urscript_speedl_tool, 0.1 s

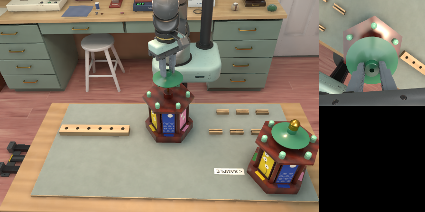R 5 536 757, 0 100 0, -79 0 -61, 25. Camera 820, -3 67 74, 100 4 0

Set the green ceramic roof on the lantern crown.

speedl(in_tool([-0.001, 0.003, 0.004, 0.00, 0.00, 0.00]), a=5)
rq_move(255)
